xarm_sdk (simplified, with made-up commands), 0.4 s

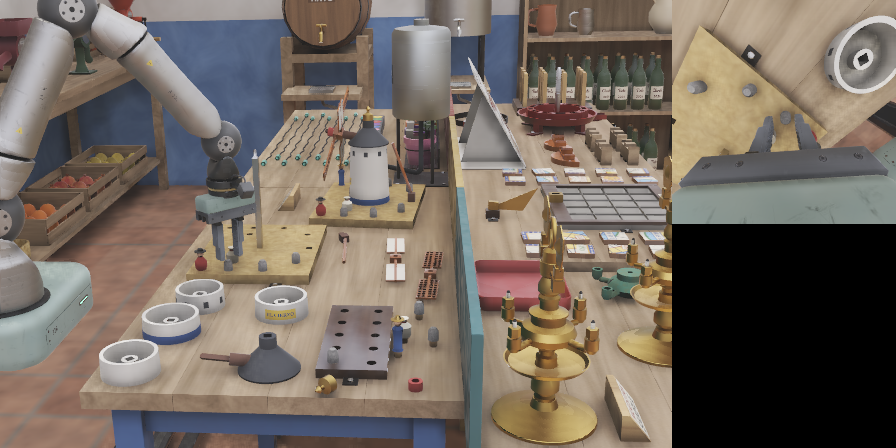R 407 221 59, 1 -1 -100, -70 -71 0, 30. Base. Camera 795 -1416 647, -10 95 -31, 99 10 -3
arm.set_servo_cartesian([407.2, 221.1, 59.4, -180.0, -0.5, -44.6])
arm.set_gripper_position(234)
base.move(0.0, 0.0, 0.0)

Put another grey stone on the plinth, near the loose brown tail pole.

arm.set_servo_cartesian([486.6, 183.4, 85.7, -179.8, -4.1, -40.5])
arm.set_gripper_position(281)
base.move(-0.1, 0.0, 0.0)
